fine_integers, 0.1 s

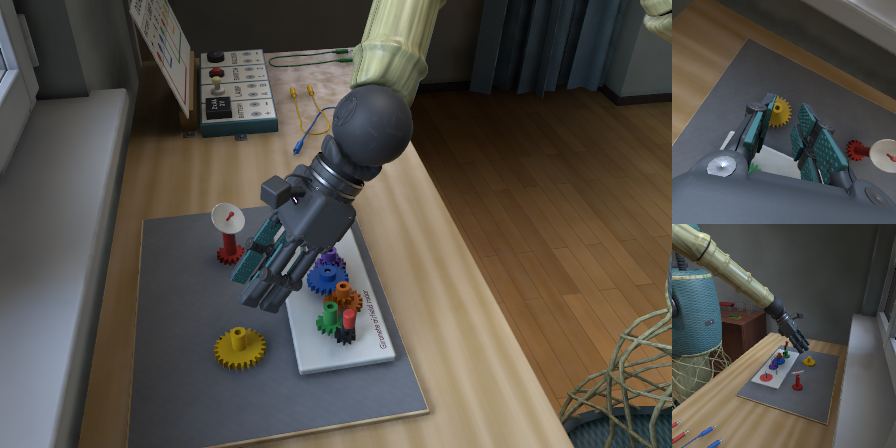R 768 60 104, 57 20 -79, 33 -94 0, 32. Camera 701 621 619, -3 -79 -61, -100 4 0
76780,5970,10427,-28388,-4813,-9629,3206

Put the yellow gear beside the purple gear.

78869,7570,9304,-28423,-4655,-9711,3206
